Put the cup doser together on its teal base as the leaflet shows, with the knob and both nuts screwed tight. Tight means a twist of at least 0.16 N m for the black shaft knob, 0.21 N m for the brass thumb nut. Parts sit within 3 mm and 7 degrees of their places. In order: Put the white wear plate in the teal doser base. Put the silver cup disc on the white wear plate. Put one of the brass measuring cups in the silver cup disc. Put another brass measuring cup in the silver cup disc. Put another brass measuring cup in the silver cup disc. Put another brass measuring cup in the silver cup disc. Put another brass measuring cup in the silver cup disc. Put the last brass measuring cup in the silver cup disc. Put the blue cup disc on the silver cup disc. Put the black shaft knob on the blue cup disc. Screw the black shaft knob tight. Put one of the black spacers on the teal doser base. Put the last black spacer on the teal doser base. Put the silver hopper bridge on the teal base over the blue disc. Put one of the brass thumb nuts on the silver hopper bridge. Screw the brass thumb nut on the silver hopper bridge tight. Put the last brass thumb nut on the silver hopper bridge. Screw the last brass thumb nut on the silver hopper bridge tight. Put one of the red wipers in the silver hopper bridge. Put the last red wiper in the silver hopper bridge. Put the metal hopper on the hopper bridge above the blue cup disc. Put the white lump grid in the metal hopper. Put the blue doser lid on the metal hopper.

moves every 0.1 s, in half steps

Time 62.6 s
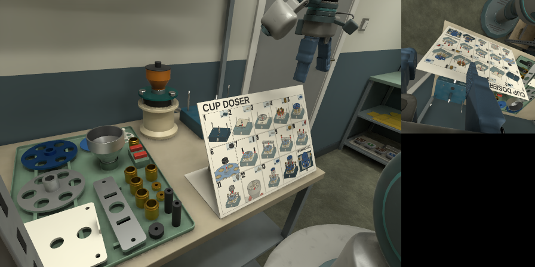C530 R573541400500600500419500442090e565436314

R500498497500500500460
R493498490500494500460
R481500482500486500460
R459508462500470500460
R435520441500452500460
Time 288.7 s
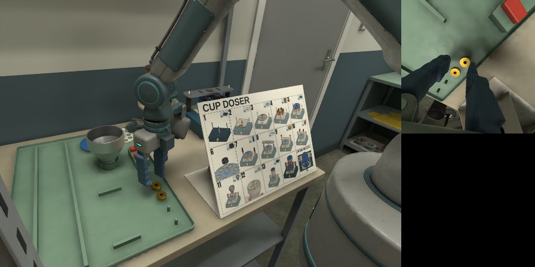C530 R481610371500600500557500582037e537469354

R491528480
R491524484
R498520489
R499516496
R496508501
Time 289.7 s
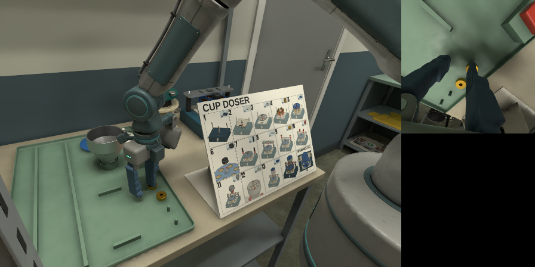C530 R475615369500600500557500582037e532476353

hold
hold
hold
R503484501
R504462502
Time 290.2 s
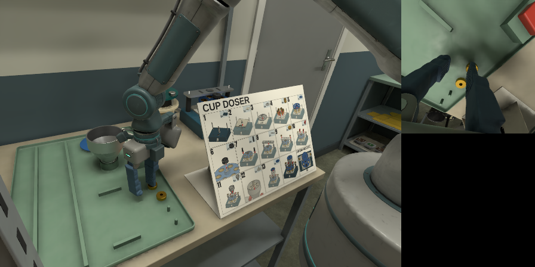C530 R475614369500600500557500582037e532475353

R508428509505500497500
R516414516512500492500
R514452517513500491500
R512506514510500493500
R507532510507500495500
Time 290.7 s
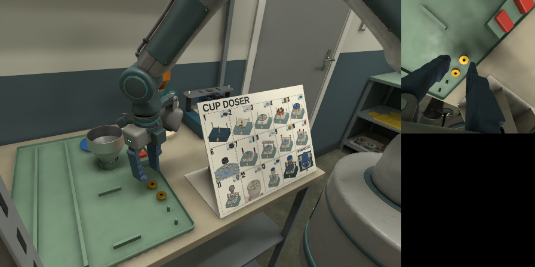C530 R478605373506600508556490582037e536469351

R505526504
R506512501
hold
hold
hold
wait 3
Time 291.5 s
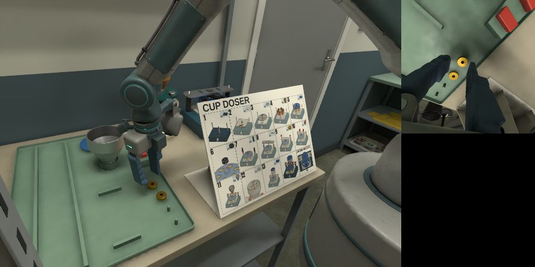C530 R478608373506599509556489582037e535471351

R507510500
R510524500500498500500
R509540503
R507544503
R504536502
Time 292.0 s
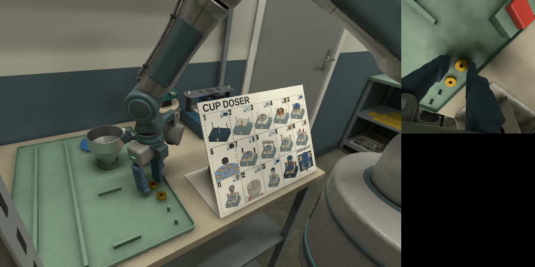C530 R479617374506599509555489582037e532476353

R503522501
hold
hold
R502498499500500500463
hold
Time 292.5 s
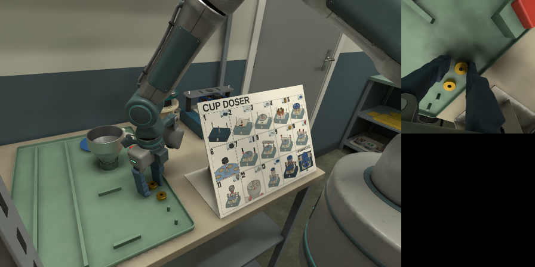C530 R479619374506599509556489582031e530478353

hold
hold
R503494501
R503482501
R503466501
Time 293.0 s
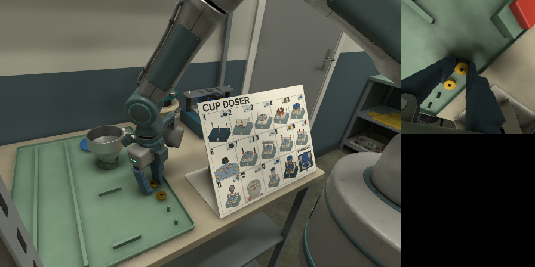C530 R479617374506599509555489582027e531477353

R503450498
R503444498
R502452499
R503468501
R503484501
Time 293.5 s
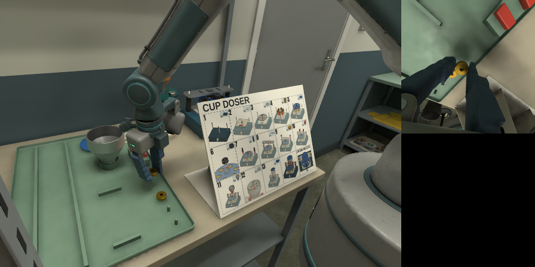C530 R479606374506599509556489582027e535470352

hold
hold
hold
R502480499
R503458501
R503424501
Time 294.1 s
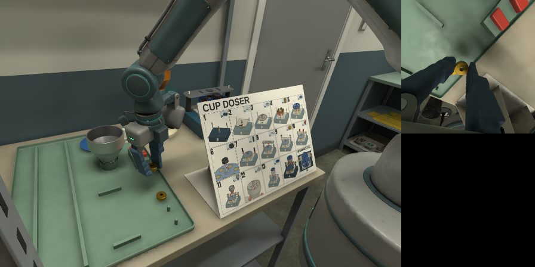C530 R479601374506599509555489582027e537467351

R507400507
R518392531
R533402560
R546428590
R554450606500502500500
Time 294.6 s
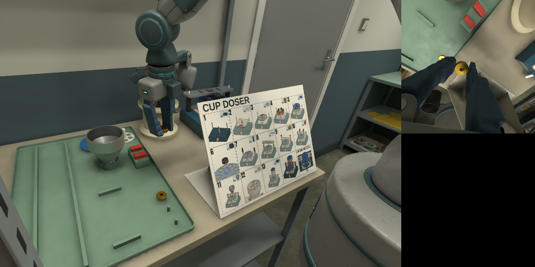C530 R487578389506599508556490583027e551454354

R551462612502506499500
R547462616502510499500
R540462616502514499500
R535462620502518499500
R530462621502522499500
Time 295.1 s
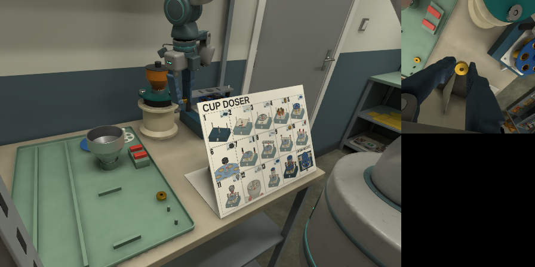C530 R497568420507599507565490575027e559453367

R527464620500524500500
R522462623503526500500
R518462623503526500500
R510462623503524500500
R503466622501524498500
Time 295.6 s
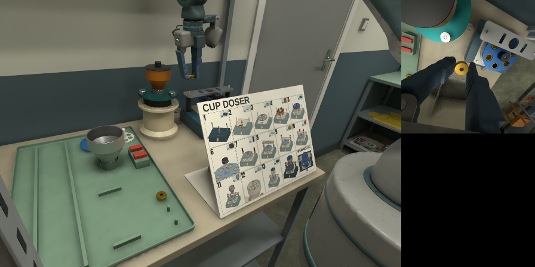C530 R501559452509599506581489558027e560462383

R498476622501526498500
R495492616503528499500
R498536583503528499500
R500580546503528499500
R499594515503522499500
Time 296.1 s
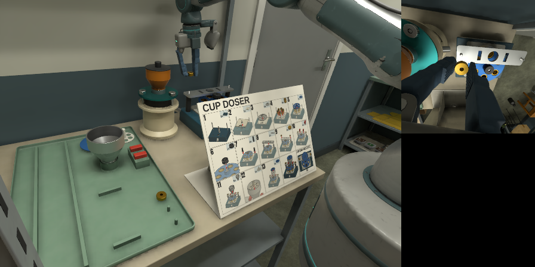C530 R500568475512599503592488536027e555486400

R501582503504516502500
R501556496502510501500
R503532497
R501514496
R503504497
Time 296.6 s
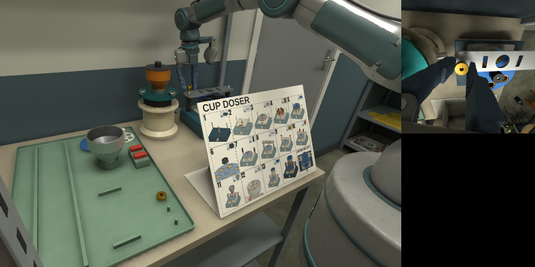C530 R500579475512599504594488530027e553491402

hold
hold
hold
hold
R503498497
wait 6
R503502499
R503508499
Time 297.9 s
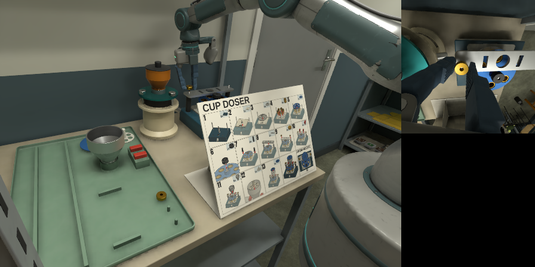C530 R500579475512599504594488531027e553491402

R503512499
R503512499
R503510497
R503506497
hold
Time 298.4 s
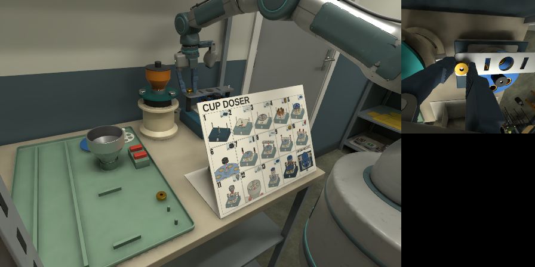C530 R500583475512599504594488531027e553493403

R503502497
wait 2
R502500494500526500500
R503498490500554500500
R503498488500580500500
R500498486500598500500
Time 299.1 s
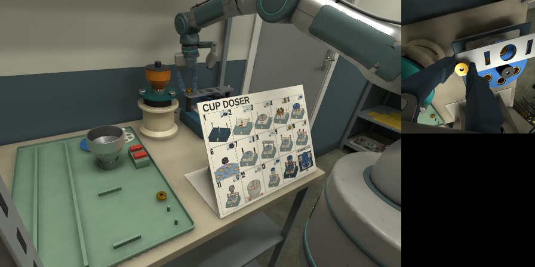C530 R500583474512599500599488497027e553495403

R498498484500606500500
R497498486500606500500
R494498487500606500500
R492498489500606500500
R490498490500606500500
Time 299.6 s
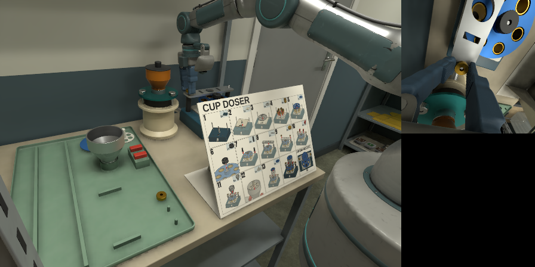C530 R498583470506599489545488411027e554497405

R490498494500602500500
R491498494500588500500
R494498497500568500500
R498498498500538500500
hold
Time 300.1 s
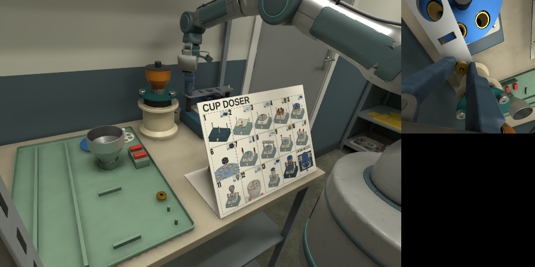C530 R496583470499599488487488402027e555495406

R502496498500502500500
hold
hold
R502498498500500502514
R502498498500500502508
hold
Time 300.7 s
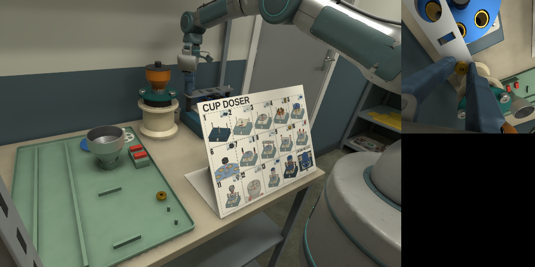C530 R496583470498599488486488402033e555495405

hold
R504496497500496500500
R507496495500472500500
R511494495502444500500
R516494497502416500500
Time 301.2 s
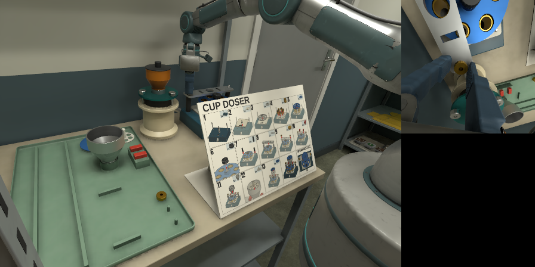C530 R497583470500599488507488401035e555495405

R518494501502398500500
R517496504502390500500
R515496507502388501500
R512496511500388500500
R511498512501388499500
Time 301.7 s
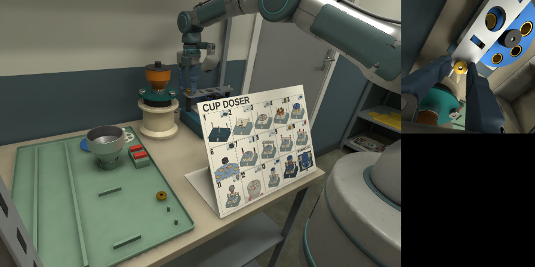C530 R500582472509599494586490451035e554494404

R507498512502388499500
R504496511500392500500
R499498512500408500500
R495498508502428500465
R498498501502458500500
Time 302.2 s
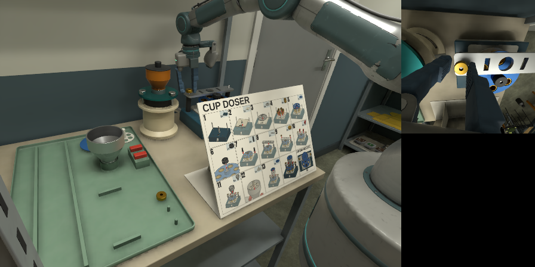C530 R500582475510599504593489536035e553492403

hold
hold
R503496499500506500500
R502496496500528500500
R503496493499556502500
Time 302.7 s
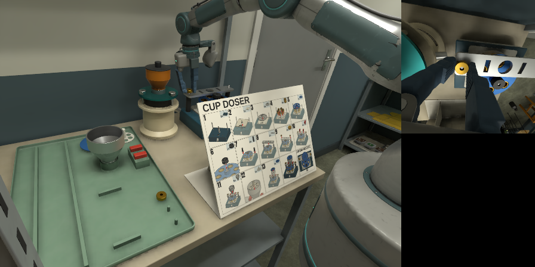C530 R500582475510599504593489535026e553492402

R504496489499584502500
R501496486500604500500
R501496486500612500500
R498496486500614500500
R495498487500614500500
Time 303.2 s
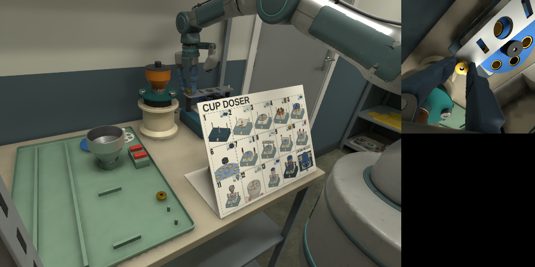C530 R500582472509599494585489449026e553495404

R494498490500614500500
R492498491500612500500
R492498494500608500500
R493498495500594500500
R495496497500574500515
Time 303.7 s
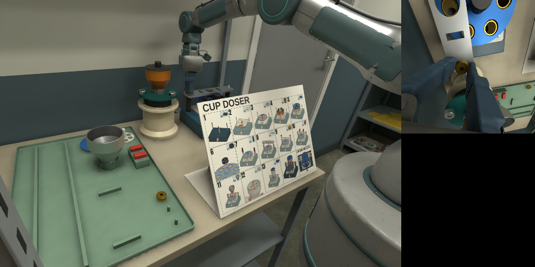C530 R496582470500599489499489401026e555495405

R498496498500542500509
R502496498500516500500
hold
R504498497500496502500
R507498495500472502500
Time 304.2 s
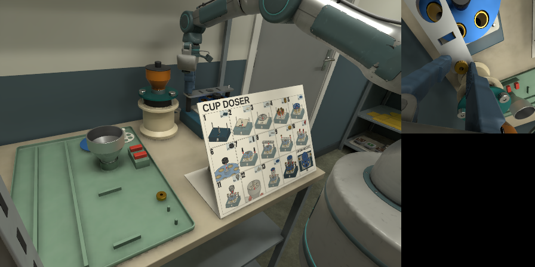C530 R496582470499599489487489401035e555494405

R511496494500444500500
R514496497500416500500
R516498501500398500500
R518498504500390500500
R515496507500388500500
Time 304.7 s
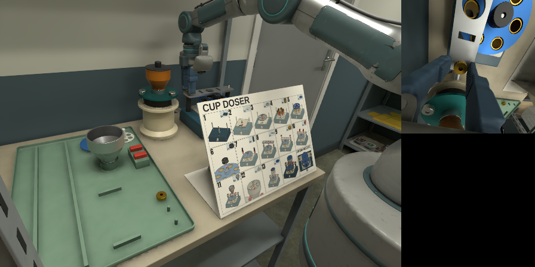C530 R499582471506599491559489420035e554495405

R513496510502388501500
R509498510503388500500
R507496512502388499500
R502496514500392500500
R499498512500408500500
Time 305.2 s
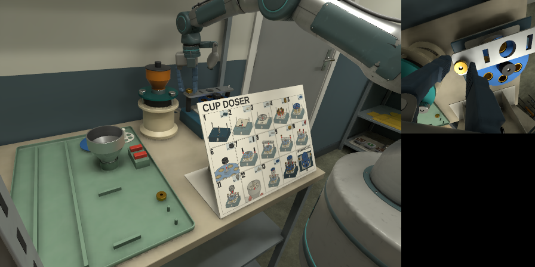C530 R501582474510599501599490509035e554493403

R497500508502428500465
R498498501502458500500
hold
hold
hold
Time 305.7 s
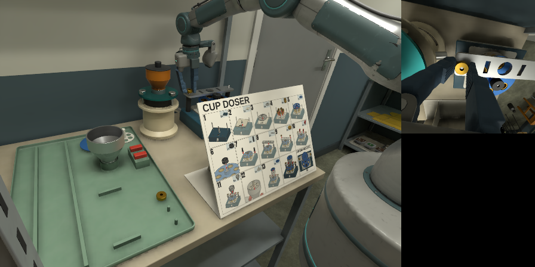C530 R500582475510599505590489542026e553491402

hold
R503496497500504500500
R504496495500528500500
R504496491500556500500
R504496489500582500500
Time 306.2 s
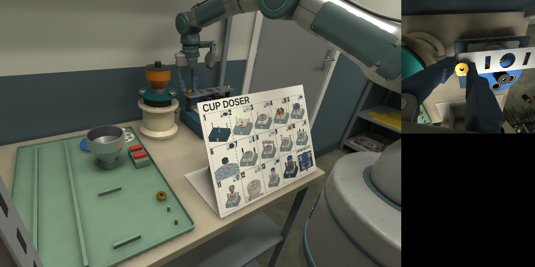C530 R500582474511599502598489515026e553492403

R503496486500600500500
R501496484500610500500
R498498484500612500500
R495498485500612500500
R493498488500612500500
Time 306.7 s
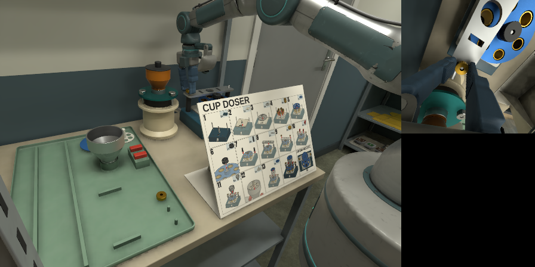C530 R499582471507599492565489425026e553495404

R490498490499612501500
R491498491499608502500
R492498494500594500500
R495498497500572500500
R498496496500540500500
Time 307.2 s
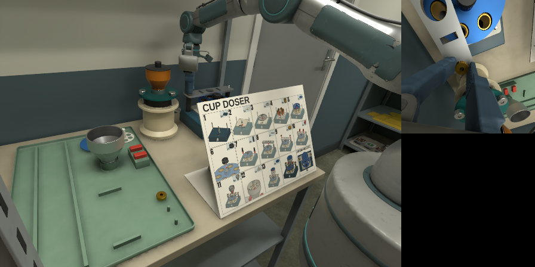C530 R496583470499599489488489401026e555494405

R500496496500514500500
hold
hold
R502496498500500500515
R502496498500500500510
hold
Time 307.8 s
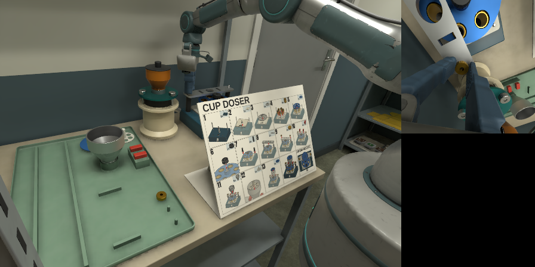C530 R496582470499599489486489402032e555494405

hold
R504498497500494500500
R507498495500472500500
R511496493500444500500
R516496495500416502500
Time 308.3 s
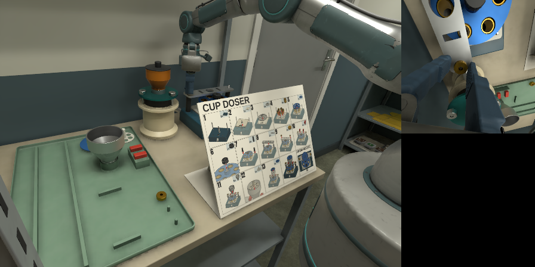C530 R497582470502599489514489402036e555494405

R516496501500398500500
R517498506500390500500
R515498507500388500500
R513498510500388500500
R511496512500388500500
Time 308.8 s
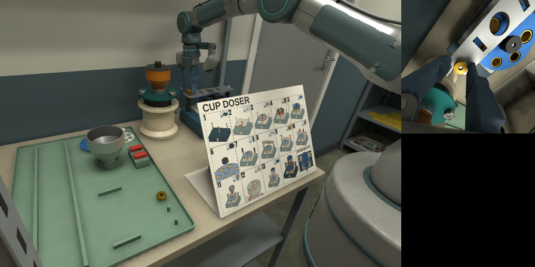C530 R501582472510599495591489460036e554494404

R508498514502390499500
R504496513502392499500
R499496510500406500500
R495498508500428502464
R497500503502460501500
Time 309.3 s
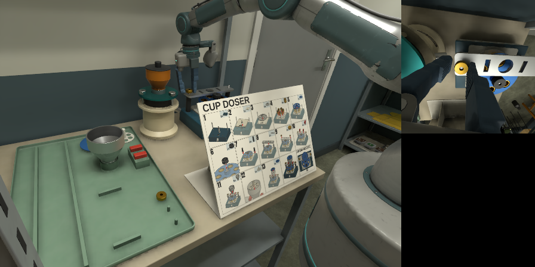C530 R500582475510599504591490540028e553492403

R500498500502486501500
hold
R502496496500506500500
R503496495500528500500
R504498491499556502500
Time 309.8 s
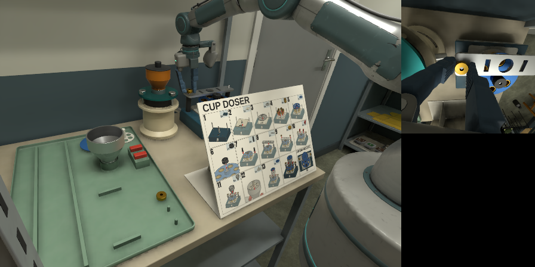C530 R500583475510599503595489529027e553492403

R505498487499584502500
R504498484500602500500
R501498484500610500500
R498498484500612500500
R495498485500612500500
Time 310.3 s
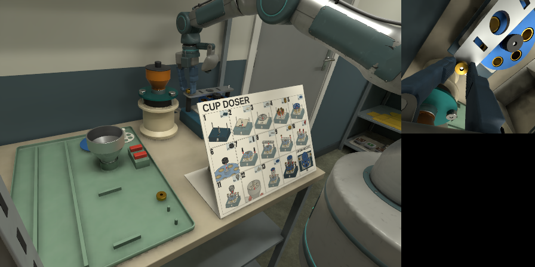C530 R499583471508599493572489432027e554495404

R493498488500610500500
R490498490500610500500
R490498493500608500500
R491498496499594502500
R493498496500574502515
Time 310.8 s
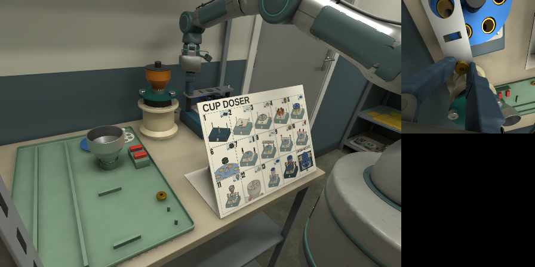C530 R497583470500599489498489401027e555495405

R496498498500542500509
hold
hold
hold
hold
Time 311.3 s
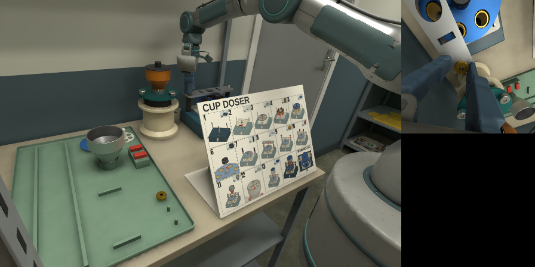C530 R496583470499599489486489402036e555494405

R504496497500496500500
R507494495500472500500
R511494495500444502500
R516496497500418502500
R518498501500398500500
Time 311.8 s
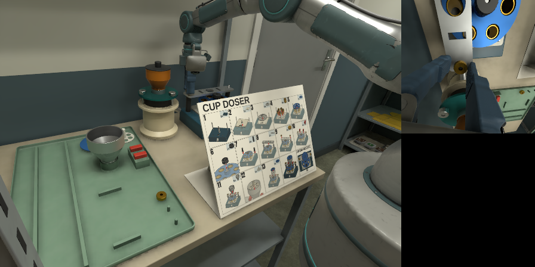C530 R498582470503599490532489406036e555494405

R516498504500390498500
R515498507500388500500
R513496510500388500500
R511496512500388500500
R505496513502388499500
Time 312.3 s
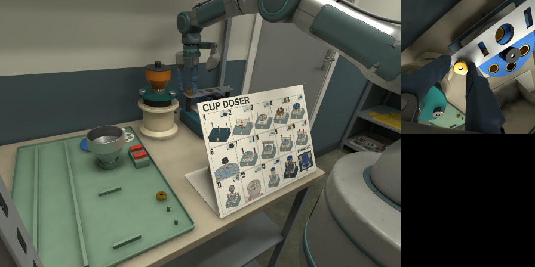C530 R501582473510599497597489479036e554494404

R502498514502392499500
R499498510500408500500
R497498508500428502464
R499498504501458502500
R500498500502486501500
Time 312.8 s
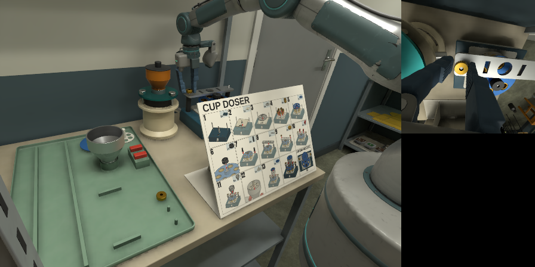C530 R500583475509599505590490542027e554491403

hold
hold
hold
R503498497500504500500
R503498495500528500500
R504498491500556500500
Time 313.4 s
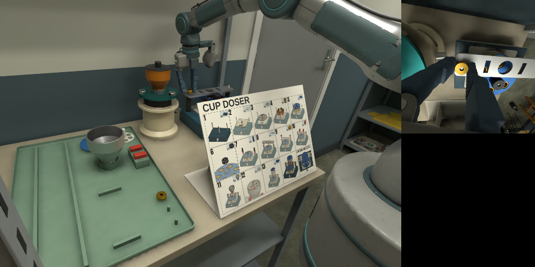C530 R500583475510599504593489534026e553492403

R505498487499582502500
R502498484500602500500
R501498484500610500500
R498498484500612500500
R495498485500612500500
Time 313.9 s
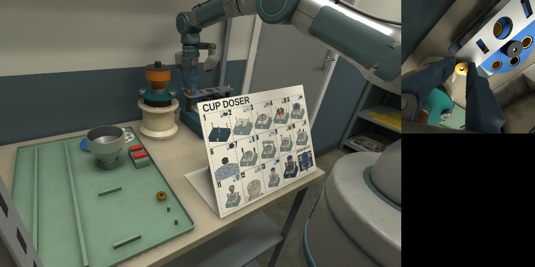C530 R500583472509599495585489448026e553495404

R493498488500612500500
R490498490500612500500
R490498493500608500500
R492498494499592502500
R493498496500572502500
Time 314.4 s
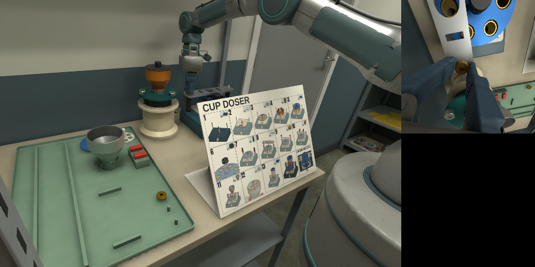C530 R497583470501599489505489401026e555495405

R496498498500542500500
hold
hold
hold
R502498498500500500514
R502498498500500500509
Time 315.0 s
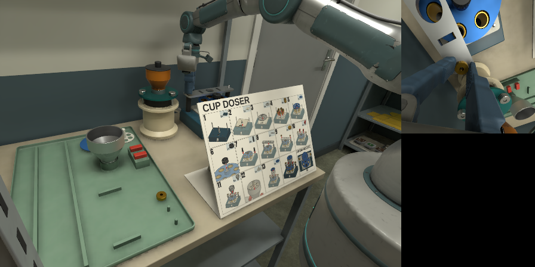C530 R496583470499599489486489402026e555494405

hold
hold
hold
hold
R506496497500486502500
